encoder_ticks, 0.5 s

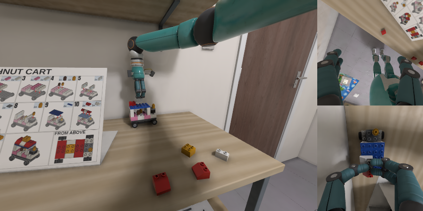R joints 94 63 -73 59 95 -89 -140, 605 -376 132, -2 0 -100, -92 40 1, 3, tips 0 -11 130, 12 9 131, -12 8 131. L joints 111 70 -59 98 110 -111 149, 456 220 342, 0 0 -100, 0 -100 0, 126, tips 0 75 145, 12 -74 147, -12 -74 147. Torso joints 448. Base. Head -46 15. Camera 170 -67 238, 67 -69 -27, -72 -70 0
3120,2769,1217,2722,3124,1031,456,3,0,-11,130,12,9,131,-12,8,131,3316,2850,1378,3164,3300,789,3738,126,0,75,145,12,-74,147,-12,-74,147,448,0,0,2048,1526,2223

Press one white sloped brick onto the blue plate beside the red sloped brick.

3104,2779,1221,2753,3116,1058,474,0,0,-7,128,12,5,129,-12,5,130,3315,2850,1378,3163,3299,789,3738,126,0,75,145,12,-74,147,-12,-74,147,448,0,0,2048,1527,2223
